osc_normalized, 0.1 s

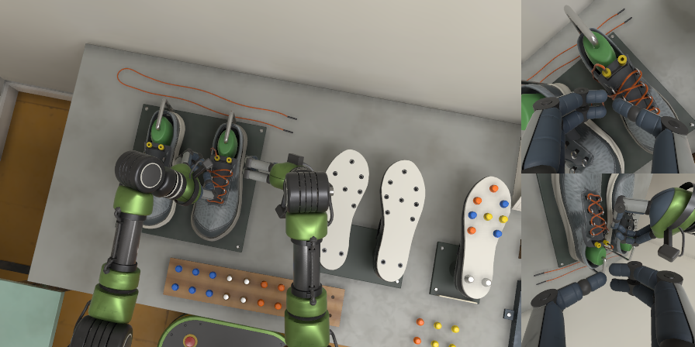R 666 2 214, 20 72 -66, -22 69 69, 3, tips 0 -11 130, 12 10 131, -12 9 131. L 645 115 124, 44 -20 -87, -67 -72 -18, 6, tips 0 14 131, 12 -10 130, -12 -9 130. Base. Camera 489 -66 1452, 13 4 -99, 19 -98 -1

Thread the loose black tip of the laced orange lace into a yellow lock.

[-0.004, 0.000, 0.002, 0.000, 0.000, 0.000, 0.95, 0.000, 0.000, 0.000, 0.000, 0.000, 0.000, 0.000, 0.000, 0.000, -0.003, -0.004, 0.006, 0.099, -0.173, -0.141, 0.94, 0.000, 0.000, 0.000, 0.000, 0.000, 0.000, 0.000, 0.000, 0.000, 0.000, 0.000, 0.000]
